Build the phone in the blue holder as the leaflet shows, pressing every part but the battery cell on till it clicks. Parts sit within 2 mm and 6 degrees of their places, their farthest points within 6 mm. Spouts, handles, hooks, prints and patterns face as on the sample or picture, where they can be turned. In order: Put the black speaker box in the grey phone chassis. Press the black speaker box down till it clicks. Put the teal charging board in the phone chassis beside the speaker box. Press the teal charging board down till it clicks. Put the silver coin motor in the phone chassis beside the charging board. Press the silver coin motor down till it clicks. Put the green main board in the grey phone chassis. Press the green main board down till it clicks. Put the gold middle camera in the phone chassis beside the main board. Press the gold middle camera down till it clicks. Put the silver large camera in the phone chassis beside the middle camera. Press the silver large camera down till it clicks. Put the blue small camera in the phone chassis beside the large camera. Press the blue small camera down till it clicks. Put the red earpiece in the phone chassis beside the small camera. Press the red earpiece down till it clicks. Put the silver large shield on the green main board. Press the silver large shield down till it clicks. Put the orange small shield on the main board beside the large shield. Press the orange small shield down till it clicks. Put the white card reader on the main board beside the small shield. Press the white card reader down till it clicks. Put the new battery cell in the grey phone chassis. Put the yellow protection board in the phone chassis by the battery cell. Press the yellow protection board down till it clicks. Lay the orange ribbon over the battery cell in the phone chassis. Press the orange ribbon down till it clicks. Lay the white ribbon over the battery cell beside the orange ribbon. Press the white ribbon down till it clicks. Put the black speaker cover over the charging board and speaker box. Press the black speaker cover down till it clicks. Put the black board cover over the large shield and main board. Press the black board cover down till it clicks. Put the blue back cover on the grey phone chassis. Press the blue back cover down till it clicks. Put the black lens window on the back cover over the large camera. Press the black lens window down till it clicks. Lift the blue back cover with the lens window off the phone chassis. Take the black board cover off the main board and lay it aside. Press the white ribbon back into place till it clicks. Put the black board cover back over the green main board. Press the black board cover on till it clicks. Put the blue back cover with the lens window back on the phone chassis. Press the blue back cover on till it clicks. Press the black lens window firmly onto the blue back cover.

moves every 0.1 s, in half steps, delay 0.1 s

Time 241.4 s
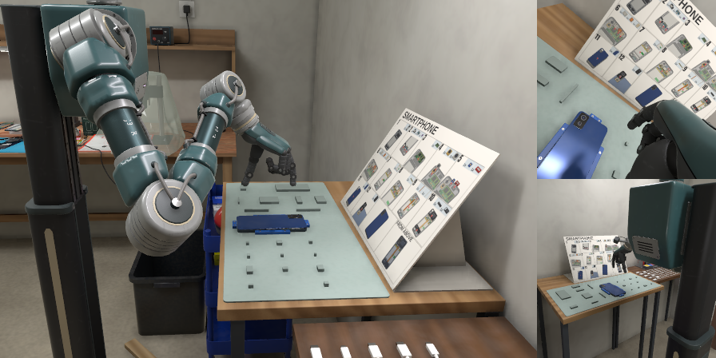C520 R504582476500600499600500509062t516492624i515593625m506543574r490540566l478539560e461571402

R525550529502500498500t499510500i500488483
R526550533502500498500i501489488
R526550533i501496493
R527550531504502499500t500504493i500497498
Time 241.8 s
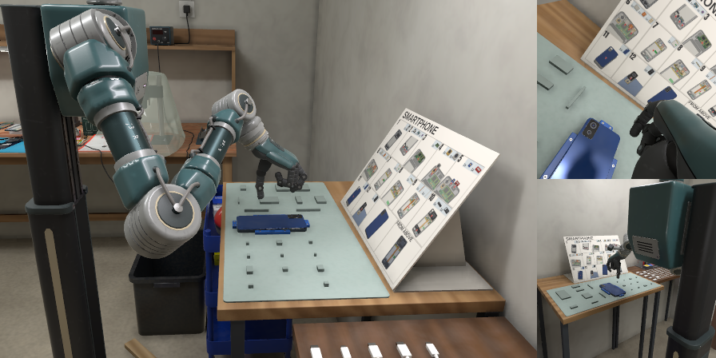C520 R509592481500600501600500509041t515504624i516576608m506543574r490540566l478539560e460574405

R527552531t501510486i500498500
R527552531t501512484
R527548531502500500500t501510488
R523544529t499500502i500496499e505506517
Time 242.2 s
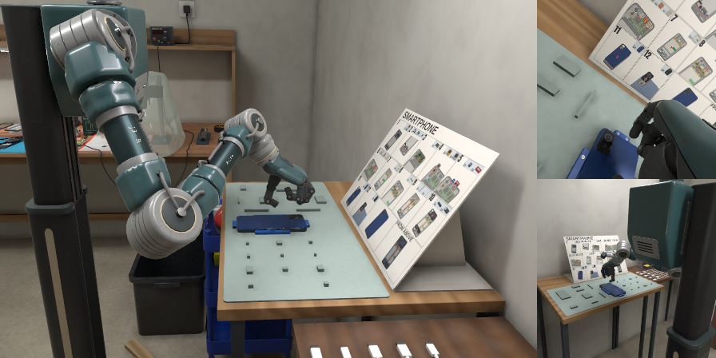C520 R515603488500600503600500508029t516515610i516574608m506543574r490540566l478539560e459577410

R518534522502500498500t500507501i502489496m500500498r500500498l501500498
R512524514t500503497i500498499m500500501r499500500l501500500
R504512509t501512492i501494498m500500499r500500499l501500499
R499504504t502517491i502490496m500500497r500500497l500500498
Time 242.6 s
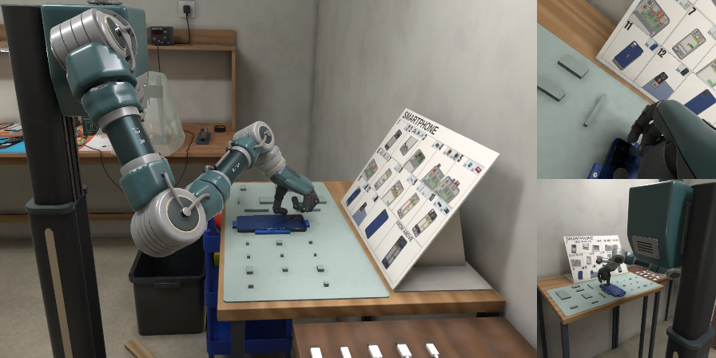C520 R519610491500600504600500508020t516521608i517568606m506543574r490540565l479539559e460578413

Rt500497500i499506502m500500501r500500501l500500501
hold
Rm500500502r500500502l500500502
Rm500500501r500500501
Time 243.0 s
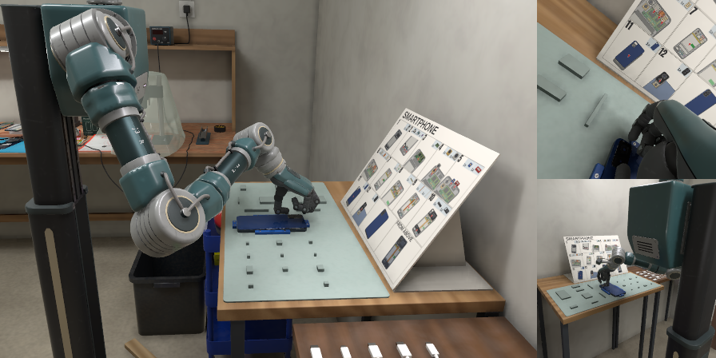C520 R519610492500600504600499508021t516522606i517572608m506543574r490540566l479539559e460579413

hold
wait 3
R498504502
R498508502502500500500
R498510502
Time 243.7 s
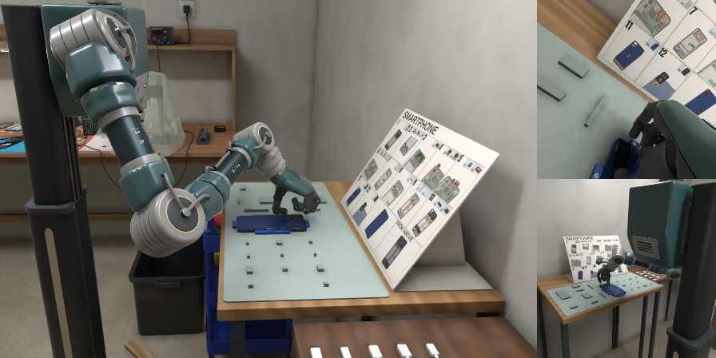C520 R519610491500600504600499508024t516520606i516574608m506543575r490540566l479539560e460579413

R498508502
hold
R497502504
hold
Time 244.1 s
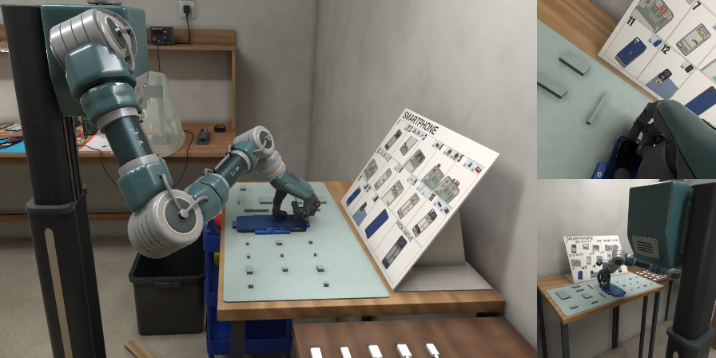C520 R519612491500600505600500508024t516520606i516574608m506543575r490540566l479539560e459579413

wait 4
R500500502
hold
hold
R498500502
hold
Rt501505500i501495500
hold
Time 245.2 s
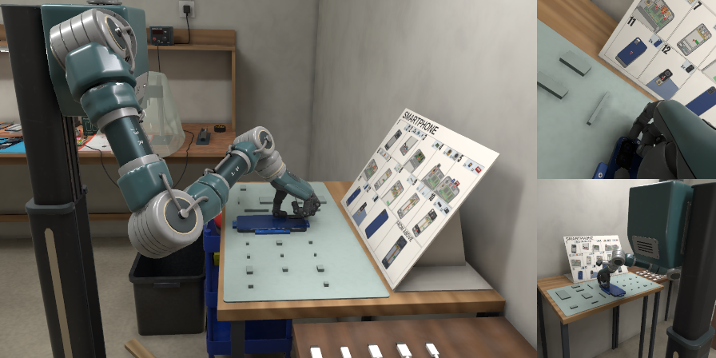C520 R519612492500600505600500508024t516520606i516574608m506543575r490540566l479539560e459579413

Ri501495500
Rt500503500
Rt500498500i500498499
Rt500501499i500496498m500500498r500501498l500500499
Rt500504498i501493497m500500497r500500497l501500497
Rt500506498i501493497m500500497
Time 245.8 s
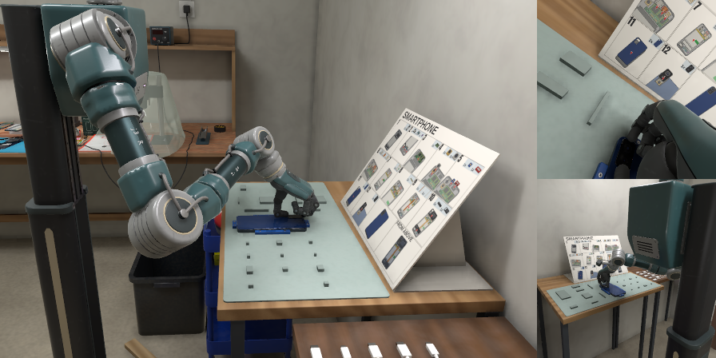C520 R519612492500600505600500508018t517523606i517569608m506543574r490540566l478539559e459579413

Rt500507498i501491497m500500497r500500497l501501497
Rm500500497r500500497l501500497
Rm500500497r500500497l500500498
Rm500500497r500500497l500500498
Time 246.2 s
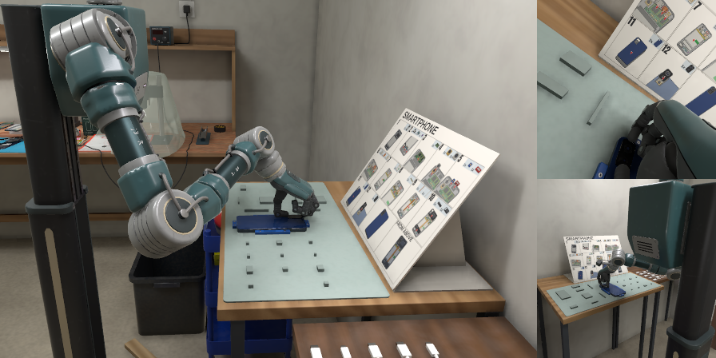C520 R519612492500600505600500508018t517524606i517569608m506543570r490540562l479540556e459579413

hold
Rm500500497r500501497l500501498
R498498502
R498496502m500500497l500501498
R498492502
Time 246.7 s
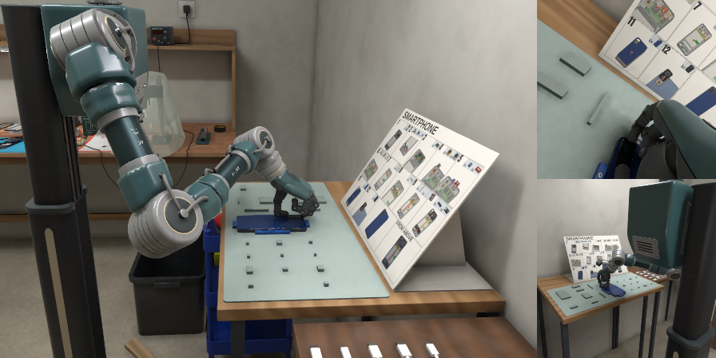C520 R519612492500600505600500508018t517524607i517569608m506543566r490541558l479540553e459579413

R498490502t500507497m500501498r500501499l500501499
R498486502
R498486500
Rm500501499r499501499
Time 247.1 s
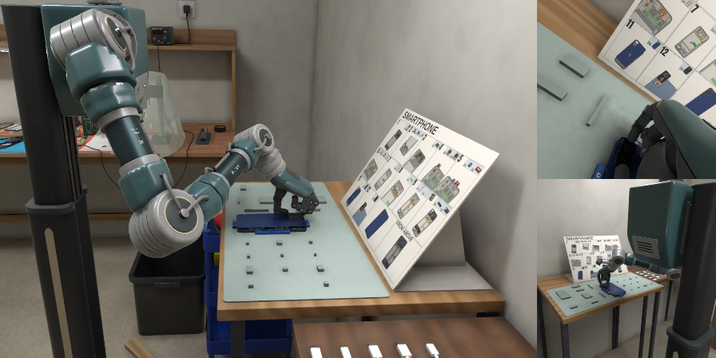C520 R519610492500600505600500508018t517524607i517569608m506544563r490541557l478541551e459579413

R500496502
hold
hold
hold
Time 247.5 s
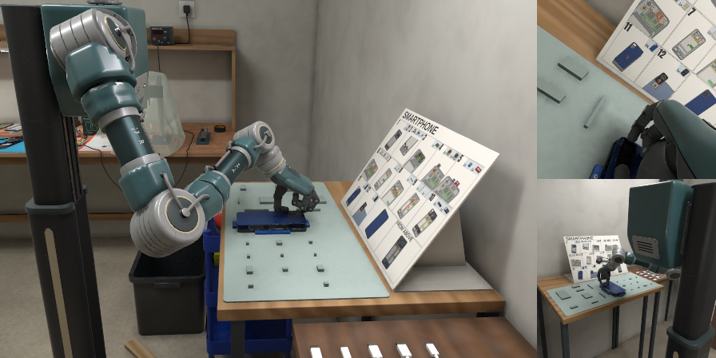C520 R519609492500600505600500508019t517524607i517569608m506545562r490542556l478542551e460579413

R498494520r500501500
R502490543
R505492582
R508498611500502502500e538512601
R511498628e539506617
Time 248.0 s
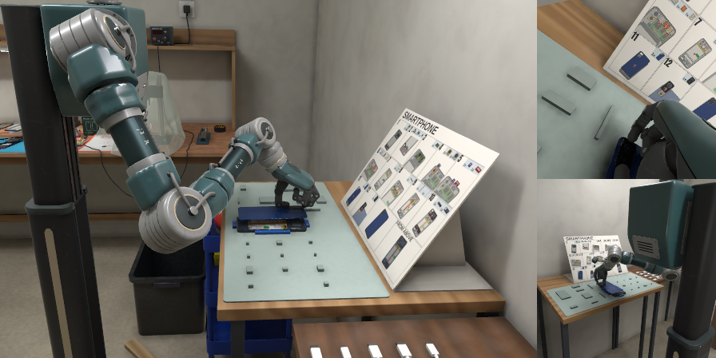C520 R520608499500600505600500508019t517524607i517569608m506545562r490543556l478542551e463580421

R512500624500502500500e532500614
R507508597e519498587
R503514564
R500510531
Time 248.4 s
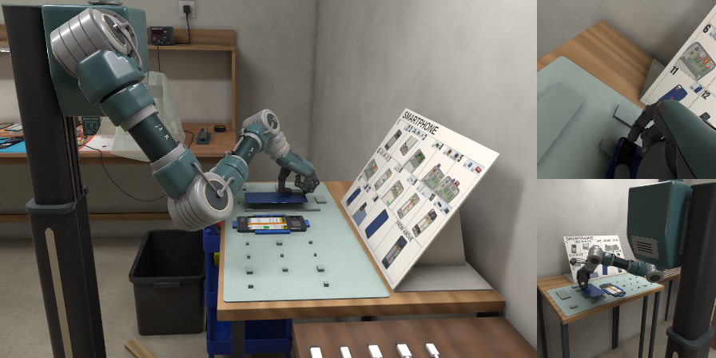C520 R522609524499600505600501507019t517524607i517569608m506545562r490543556l478542551e469581443

hold
hold
hold
hold
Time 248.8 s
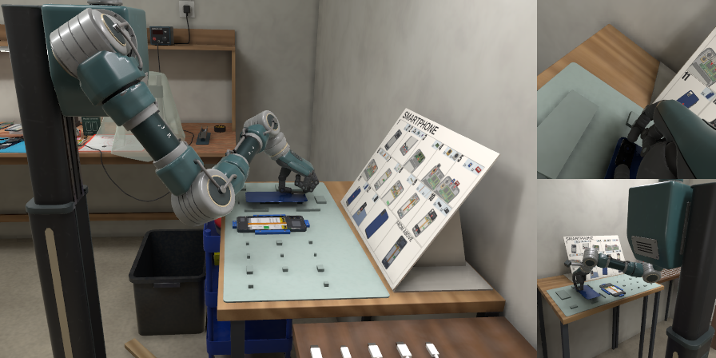C520 R523610527499600505600500507019t517524607i517569608m506545562r490543556l478542551e469581447

R498504500502500500500
R498510500
R498510500
R498506500
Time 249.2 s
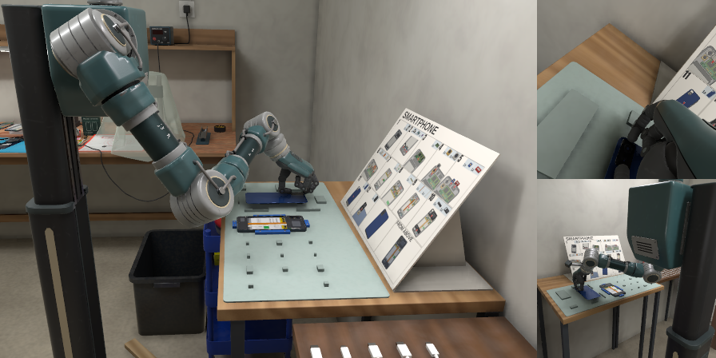C520 R523611527499600506600500507019t517524607i517569608m506545562r490543556l478542551e469581446

hold
hold
R498500502
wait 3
Rt500503499i501496499
Rt501500500i500499500
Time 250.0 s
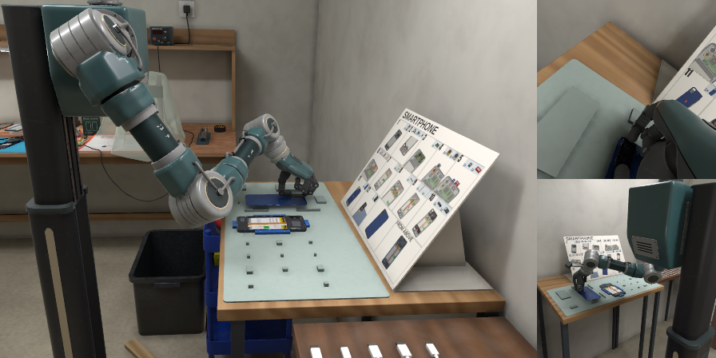C520 R522612527499600506600500507019t517524607i517569608m506545562r490543556l478542551e468581446

Rt500499500i500501500
Rt500498500i500502500
Rt499497500i500503500
Ri499504500m500499505r500500503l500499503
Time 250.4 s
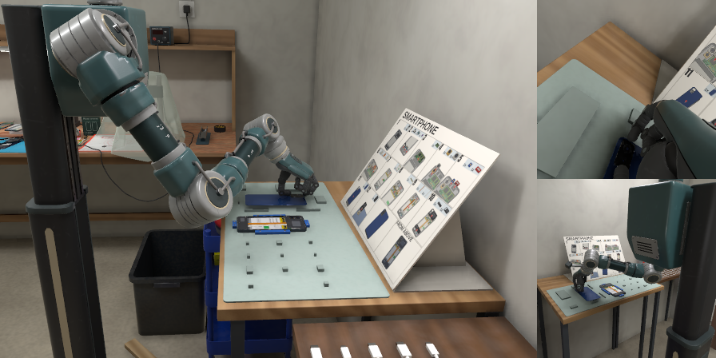C520 R522612527499600506600500507021t517522607i517570608m506545562r490543556l478542551e468581446

Rm500499506r500500504
Rm500500506r500499503l501498506
Rt500500499m500500506r500498506
Rm500500505l500500503
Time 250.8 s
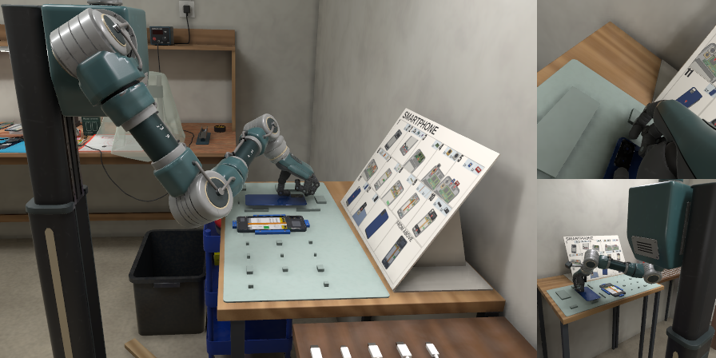C520 R522612527499600506600500507024t517520607i516573608m506544569r490542560l478540556e468581446

Rm500499504r500500503l500500502
Rr500500502
Rm500500501
R500498502t500498500i500502499m500500501l501500501
R500490502t499496501i499504500r500499501
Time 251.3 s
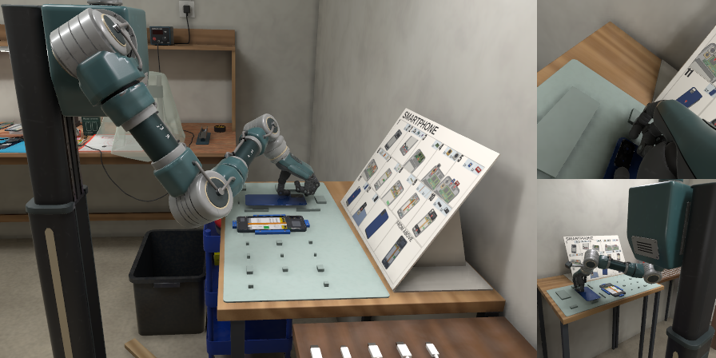C520 R523612527499600506600500507023t517521606i516573608m506544574r490541565l478539559e468581446

R498482498
R495478485i500502500
R494480466
R492488435
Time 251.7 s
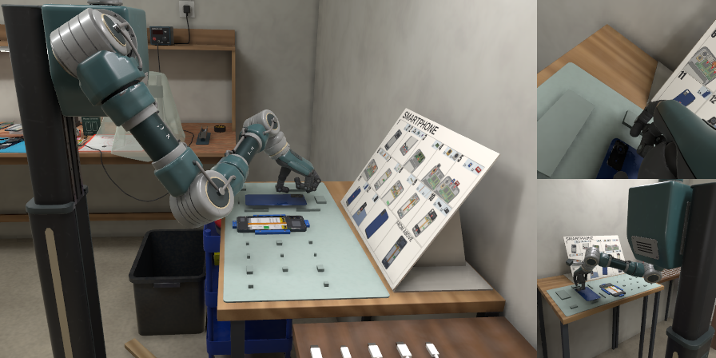C520 R522609525499600506600500507029t516517607i516577608m506543574r490540566l479539559e469581445

R491496407e485500414
R488500390498498500500e477496394
R488500386e471488391
R488502390498498500500e467484394
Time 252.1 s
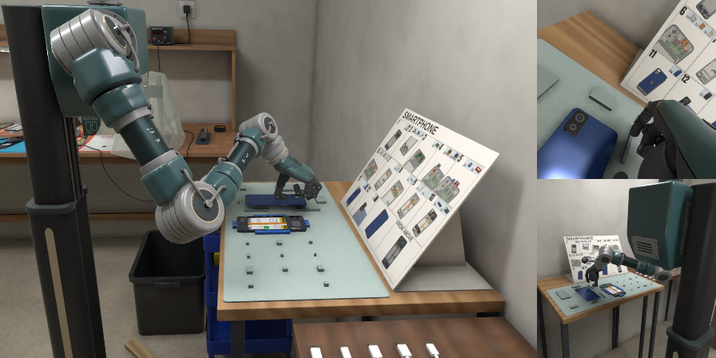C520 R521608506500600506600500508029t516517607i516577608m506543574r490540566l479539559e466581430

R488504398e466480400
R490508423498498500500
R493510448
R496510475
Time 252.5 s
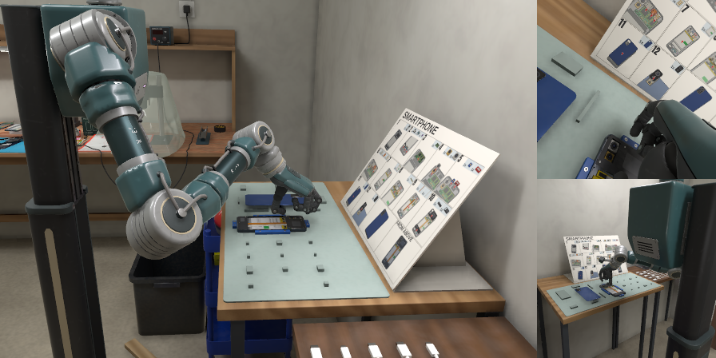C520 R519609487500600505600500509029t516517607i516577608m506543574r490540566l479539559e459577410

hold
hold
hold
hold
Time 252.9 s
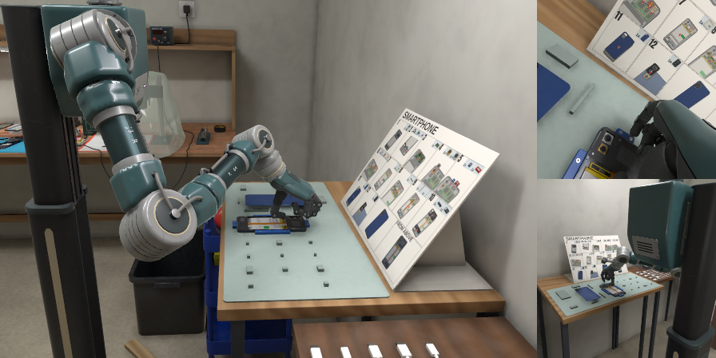C520 R519610485500600505600500509029t516517607i516577608m506543574r490540566l479539559e457577407

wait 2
R497506504500504498500
R497514504500506498500
R497516504
R500510502500502500500
hold
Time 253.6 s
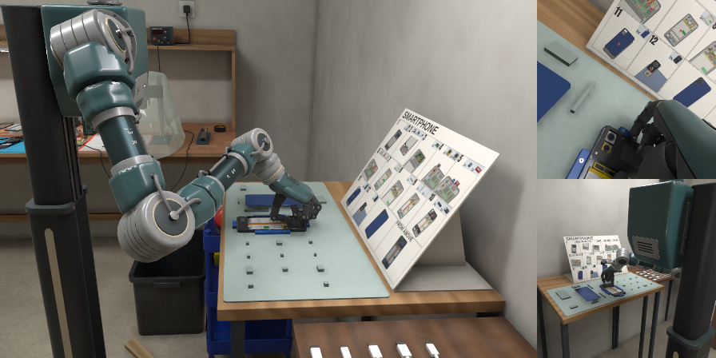C520 R519612485501600505600499506029t516517607i516577608m506543574r490540566l479539559e456578408

hold
hold
R498500502t501504500i500498500
Rt500504499i500497499m500500499r500500499l500500499
Ri500498500m499500500r500501500l500499500
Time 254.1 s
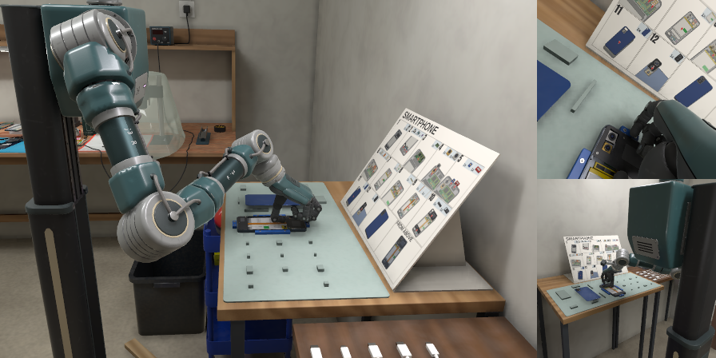C520 R519613485500600505600499506027t516518607i516576608m506543574r490540566l479539559e456578408

Rt500500499i500499500r500501500
Rt500502500i500497500m500500498r500500499l500500499
Ri500496499m501500497r500500497l501500497
Rt500503500m501500497
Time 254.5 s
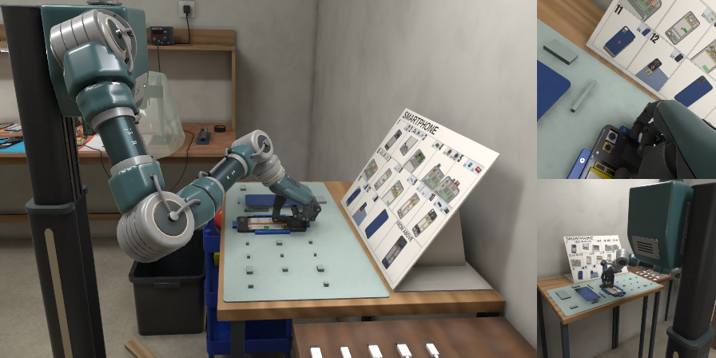C520 R519613485501600505600499506024t516521606i516574607m506544573r490540565l479539559e456578408

Rm500500497r500500497l501501497
Rt501503499m500500497r500500497
Rt501504499i501496499m500500497l500500498
Rm500500497r500500497l500500498
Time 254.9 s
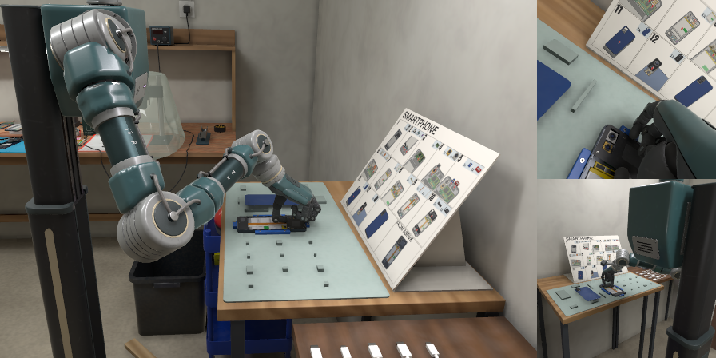C520 R519613485500600505600499506023t517521607i516573607m506544569r490540561l479540555e456578408

Rt500504499m500500497
hold
R498498502m500501498r500501498l500501499
R498492502
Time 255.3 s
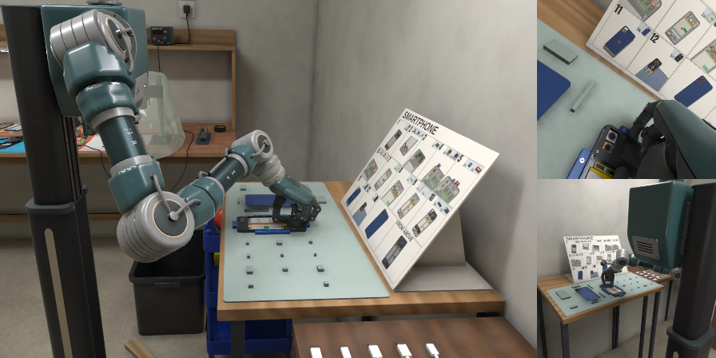C520 R519613485501600505600499506023t517521607i517573607m506544566r490540559l479540553e456578408

R498486500
R495486485r499501499l500501499
R488490465
R476494433500498500500
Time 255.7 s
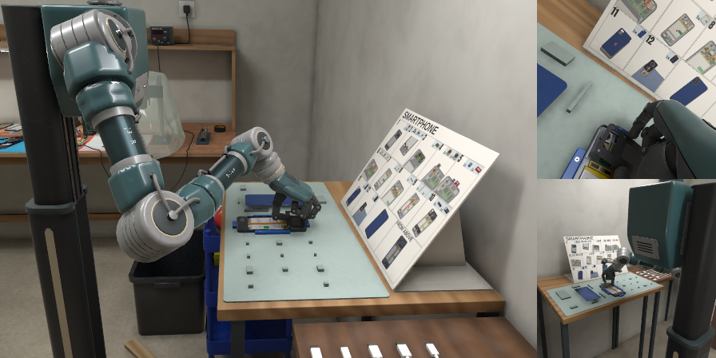C520 R518610483501600505600499506023t517521606i517573607m506545565r490542557l478541552e456577407

R469496405e455450404
R465498390500496500500e445430390
R467500394e445422398
R474500418
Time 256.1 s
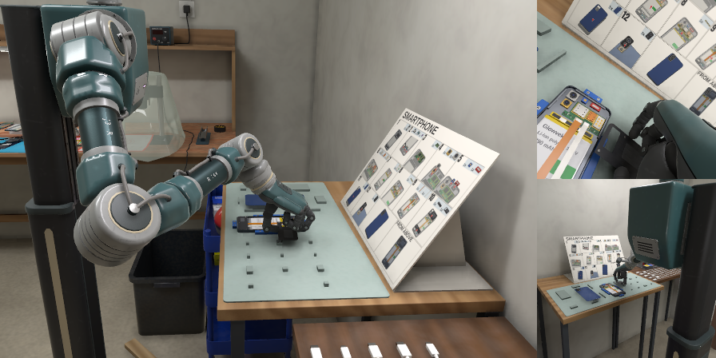C520 R513610464501600505600499508023t517521606i517573607m506545565r490542557l478541552e448568390

R483500448
R492498478
R495500493498498500500
hold
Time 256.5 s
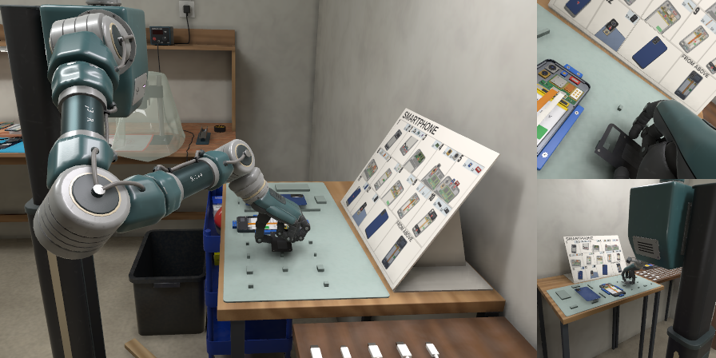C520 R510610454500600505600499508023t517521606i517573607m506545565r490542557l478541552e441558379

hold
hold
R498502502486496499500
R498506502474494499500
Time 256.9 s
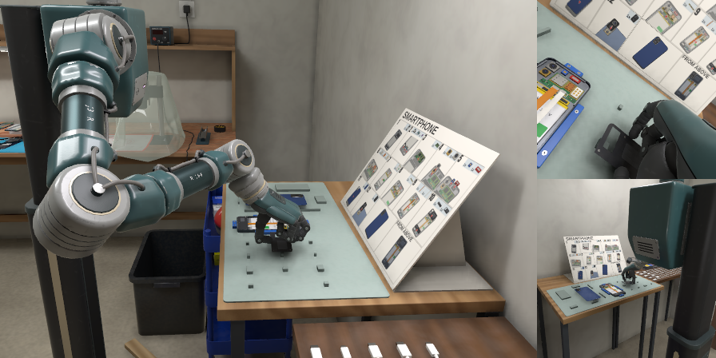C520 R510610454500600504600499509023t517521606i517573607m506545565r490542557l478541552e441558378

R497508504478494498500
R497508504
R498508502
R498508502
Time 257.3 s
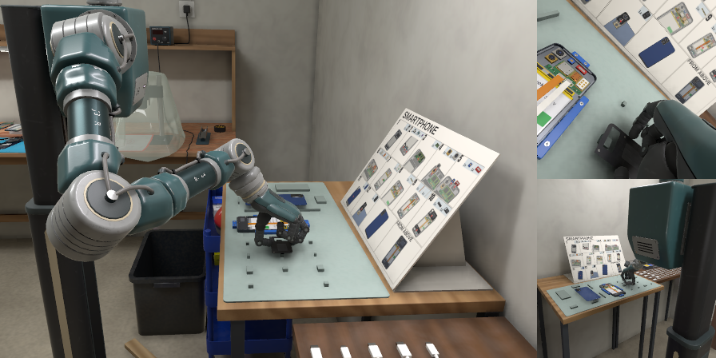C520 R509612453501600492599500513023t517521606i517573607m506545565r490542557l478541552e443561382

hold
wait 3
Rt499503499i500497499
Rt500501500i500499500
Rt500499500i500501500
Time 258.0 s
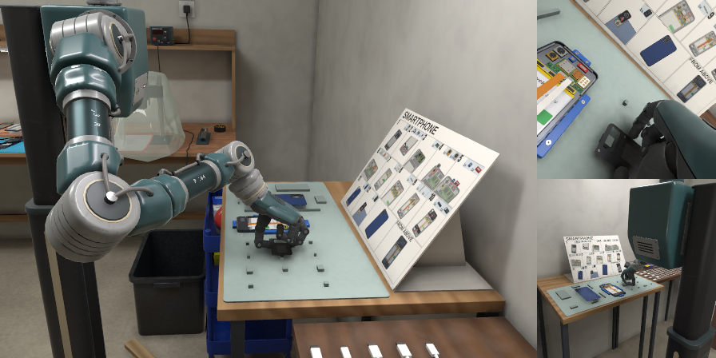C520 R509613453501600492599500513023t517521606i517573607m506545565r490542557l478541552e443562382

Rt500498500i500502500
Rt500497500i500503500
Ri500503500
Rt499497500
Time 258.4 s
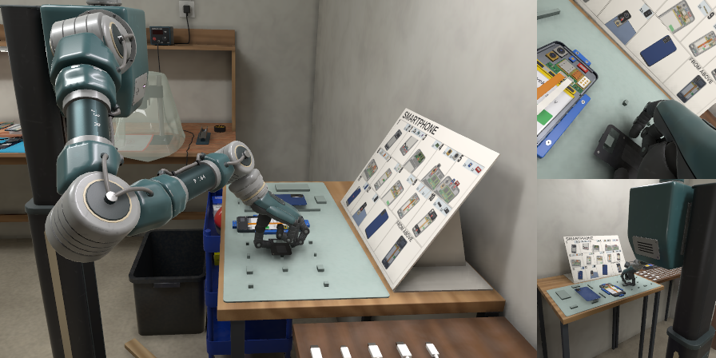C520 R509613453501600492599500513026t517519606i517575607m506545565r490542557l478541552e443562382

hold
hold
Rt500499500m500500501r500500501l500500501
Rm500499505r500499504l500500503
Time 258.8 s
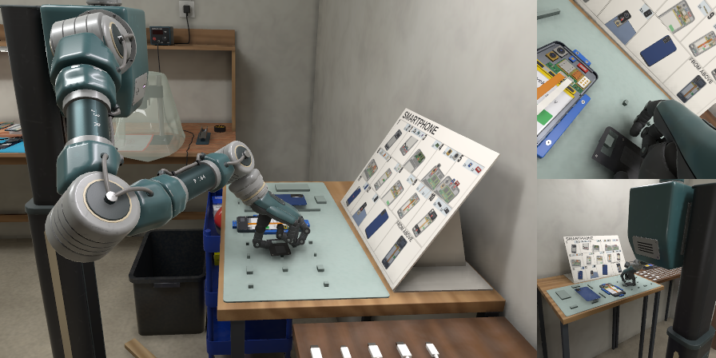C520 R509613453501600492599500513030t516517607i517577607m506545565r490542557l478541552e443562382

Ri499500500m500500506l501498505
Rm500500506l500499503
Rm500500505r500500502
R498494502t501505500i501495500r500499505l501499504
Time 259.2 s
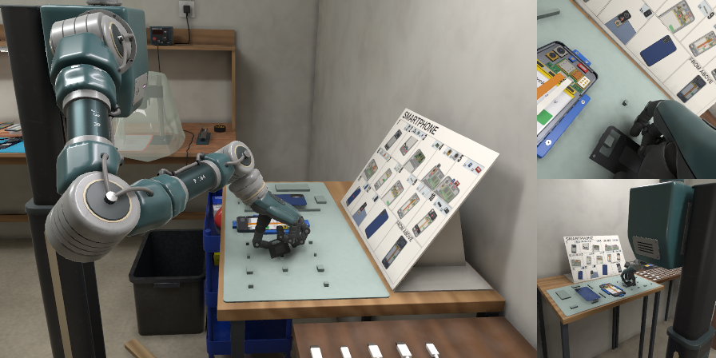C520 R509613453501600492599500513030t516516607i516577607m506544571r490541561l478540556e443562382

R498486502t501511499i501489500
R499478506500494500500t501512499i501488500l501499503
R499476514500482500500t501509500i501489500
R499480526502462500500i501495500
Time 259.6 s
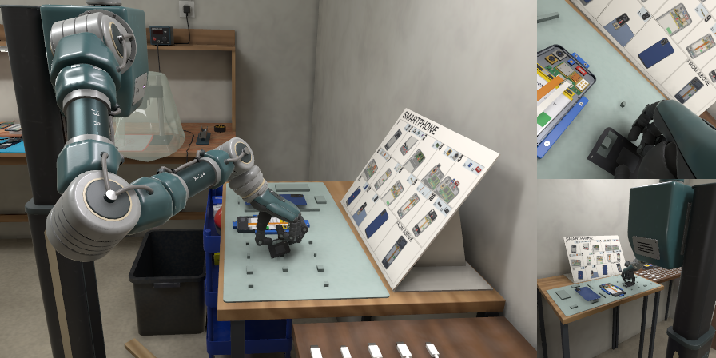C520 R509610454501600492599500514016t517525606i517568608m506544574r490540566l479539560e444561381

R498490542506438501500i500497500
R500496553508420503500t500498499i501498499
R501500559508412503500t500503497i502490496m500500498r500501498l500500498
R503498560508410503500t500502500i500499500m500500501r500501500l501500500
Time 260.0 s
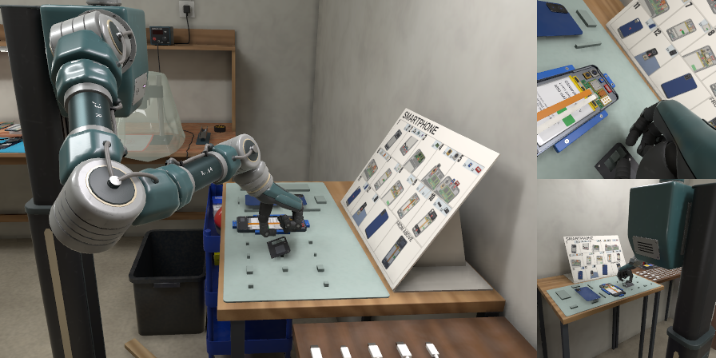C520 R510608461502600495587500550009t518530606i518562608m506544574r490540566l479539560e447555379

R501498561507410505500t500505499i500497499m500499500r500500499l500500499
R501500561507412507500t500501501i499505502m500500501r500500501l500500501
R501502561507414507500t500500501
R500502553505424507500
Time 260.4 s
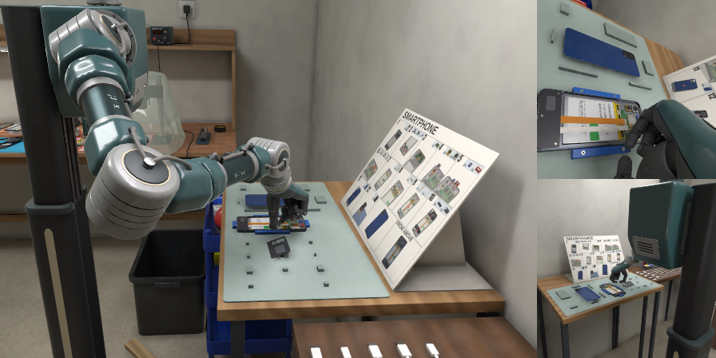C520 R510608473499600500541500591003t517533605i519558606m506543574r490540565l478539559e459551382

R499498538503444505500
R496498522502468502500
R496500509500486500500
hold
